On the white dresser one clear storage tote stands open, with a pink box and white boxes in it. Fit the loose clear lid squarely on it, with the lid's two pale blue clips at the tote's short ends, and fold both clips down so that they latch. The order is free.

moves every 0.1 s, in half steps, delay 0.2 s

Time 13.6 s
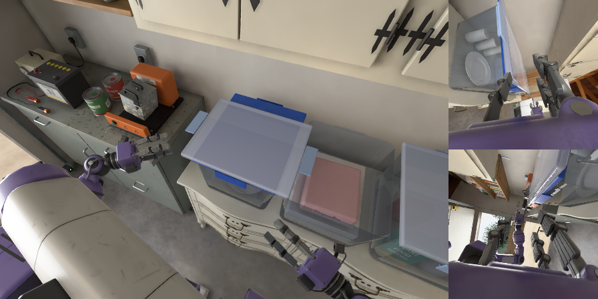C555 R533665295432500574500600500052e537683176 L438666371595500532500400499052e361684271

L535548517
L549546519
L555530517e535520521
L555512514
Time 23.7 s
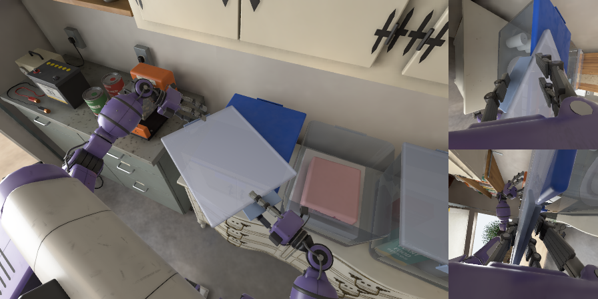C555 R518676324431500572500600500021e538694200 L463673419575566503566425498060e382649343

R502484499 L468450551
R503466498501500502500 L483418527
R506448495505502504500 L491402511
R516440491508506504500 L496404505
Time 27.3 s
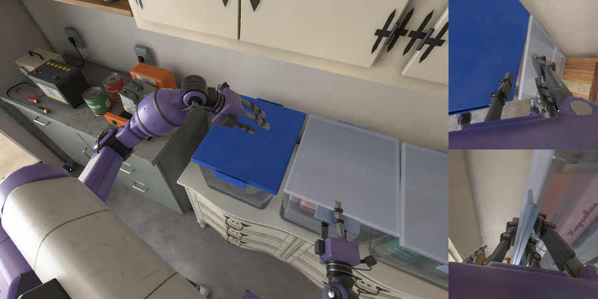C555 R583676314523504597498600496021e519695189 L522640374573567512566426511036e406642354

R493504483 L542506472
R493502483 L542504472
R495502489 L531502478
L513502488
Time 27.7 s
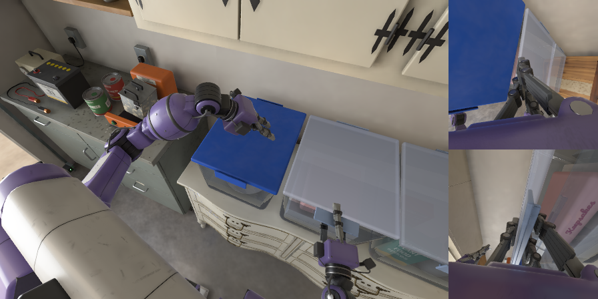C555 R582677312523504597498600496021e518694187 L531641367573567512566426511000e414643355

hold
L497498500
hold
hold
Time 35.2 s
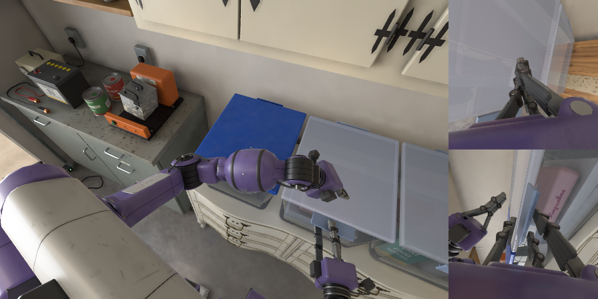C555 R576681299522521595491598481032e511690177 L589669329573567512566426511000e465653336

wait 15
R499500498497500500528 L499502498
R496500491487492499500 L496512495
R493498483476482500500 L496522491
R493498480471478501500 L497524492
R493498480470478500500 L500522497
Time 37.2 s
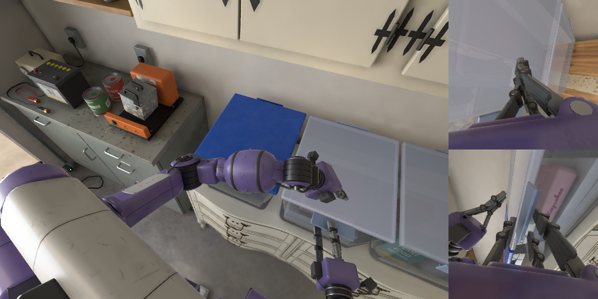C555 R575681298518527595492596474032e513689176 L588671328573567512566426511000e465654336

R493498480470480500500 L500522500
R491498481470480500500 L500520500
R490498480470478500500 L500518500
R493502480470478500500 L500516500
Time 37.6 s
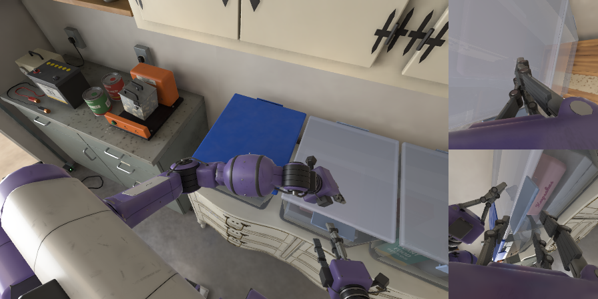C555 R574680293504548588498588452060e531682170 L588675328573567512566426511000e463657335

R497518490 L500518500
R502534499494496502500 L501520502
R505540506 L500522500
R508534514500500500500
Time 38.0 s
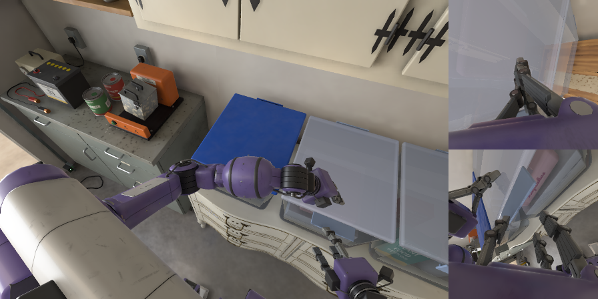C555 R572684290494562578504579438060e545674169 L588677328574566512565425511000e462659334

R511528519
R508514521
R490480517
R472450516
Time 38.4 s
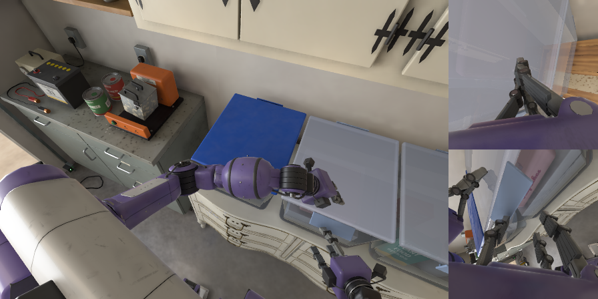C555 R574690293493562578504578438060e544676171 L588677328575565512564424510000e462659334

R473444524
R486454535
R503474538
R512492533
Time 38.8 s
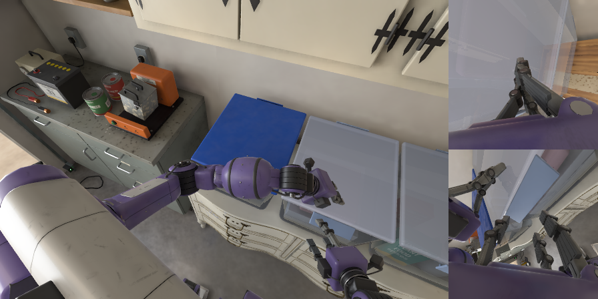C555 R569680297494562578504578438060e548676175 L588677328575565512564424510000e462659334

R517500530 L500522497
R514500527 L499522496
R512500523 L498522494
R510498517 L496522491
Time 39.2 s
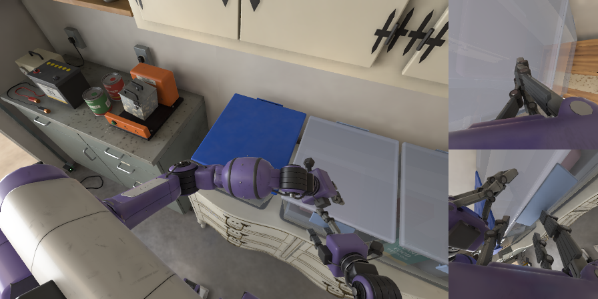C555 R570678304494562578504578438061e555677182 L588677328575565513564424510000e462659334

R509500509 Le501498502
R507500507
hold
R507500507
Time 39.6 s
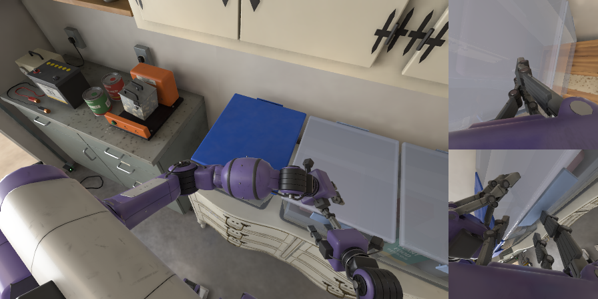C555 R571678306493563578503578437061e557677185 L588677327575565513564424511000e462659334

L499522491
R509500513 L497526490
R512500516 L497530485
R512500516
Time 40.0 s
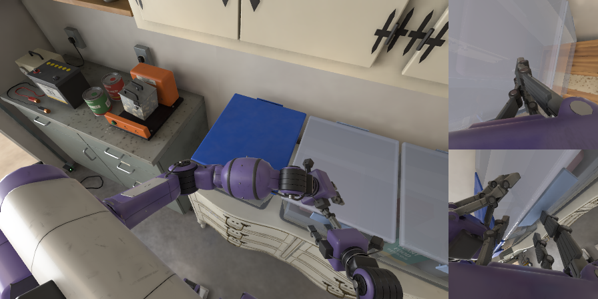C555 R571678307493563577503577437062e557677186 L588677327575565514564424511000e462659334

hold
hold
hold
R513502518 L497530485
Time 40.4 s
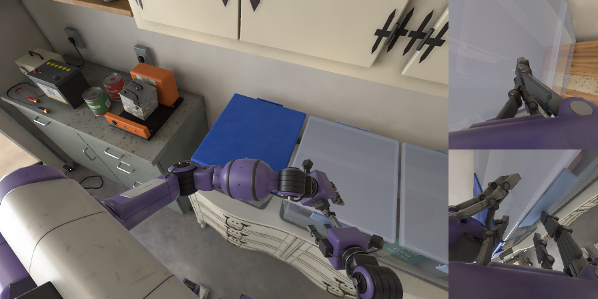C555 R571678307494564577502577436063e558677187 L587677327575564514563423511000e461660334

R515502521 L497530482
R515502521
L499530486
R513502518508496494507
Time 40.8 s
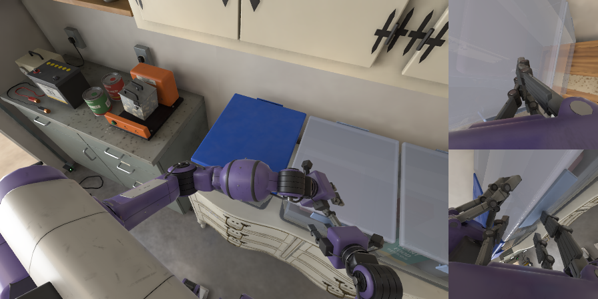C555 R572678307494564576502576436063e559677188 L587677326575564514563423512000e461660334

hold
hold
hold
hold
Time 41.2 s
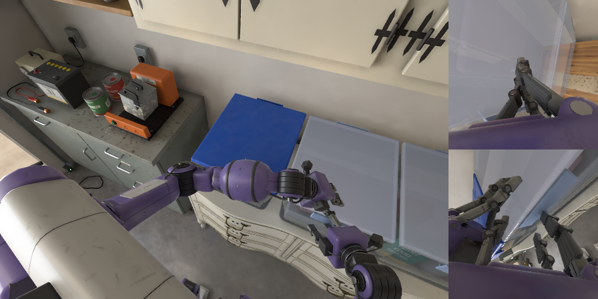C555 R572678307494564576502576436063e559677188 L587677326575564514563423512000e461660334

hold
R501500492508496497512 L501518492499504508534
R489500468e469494451 L501506494
R480504452 L502492496
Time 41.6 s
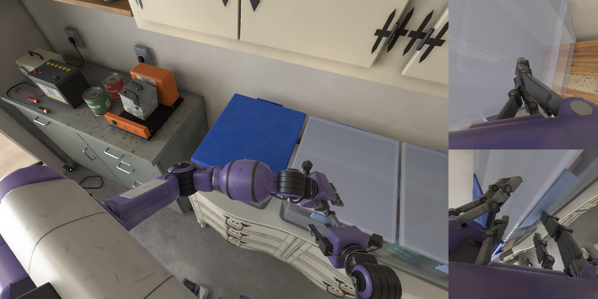C555 R572678308495564577502577436067e559677188 L587677326575564514563423511000e461660334

R479498451 L500476497
R480488445 L496454501
R487478441 L486440508
R503460443 L459440518
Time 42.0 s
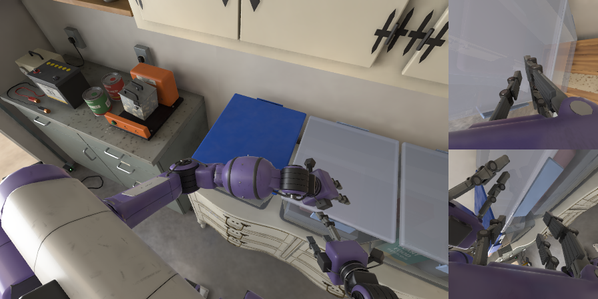C555 R568677298494562578504579438076e552676177 L587673325574567513566425511029e463658335

R518444453 L432446525
R521446468 L418454530e438488540
R516460478 L415458532
R512480489 L412460532
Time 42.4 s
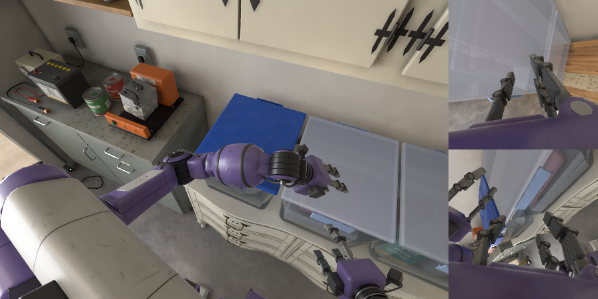C555 R570666286494562579504579439076e550668167 L574658330574567513566425510040e455653343

L414462528
R500502500 L429468524
L447476519
L471490511
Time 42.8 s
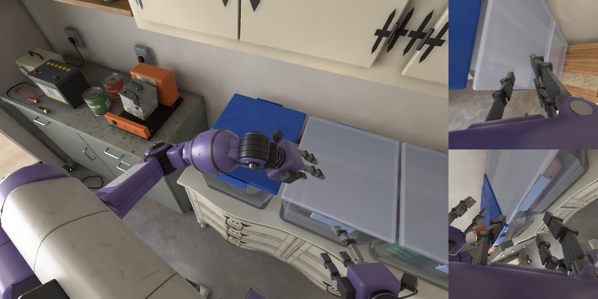C555 R571663284494562578504579438076e551666166 L558650336574566513566425510040e443651348

hold
hold
hold
L500500500
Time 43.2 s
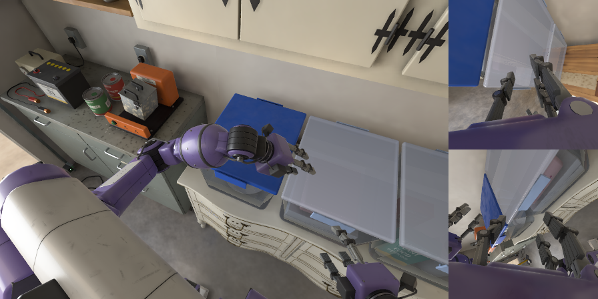C555 R571663284494562578504579438076e551666166 L552648338573567512566426511040e437650350

hold
hold
hold
hold
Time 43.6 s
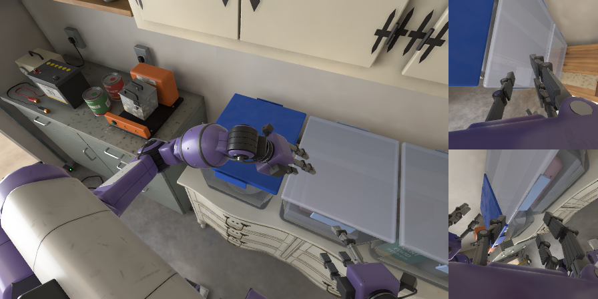C555 R571663284494562578504579438076e551666166 L552648338573567513566426511040e438650350

hold
hold
hold
hold
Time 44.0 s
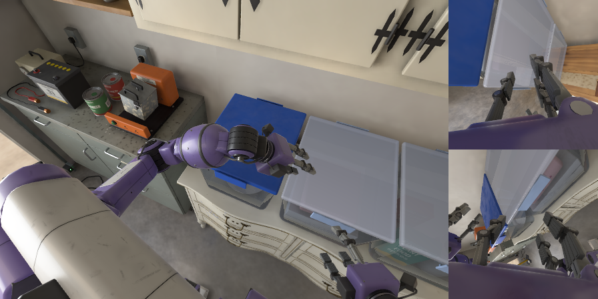C555 R571664284494562578504579438076e551666166 L552648338573567513566426511040e438650350

hold
hold
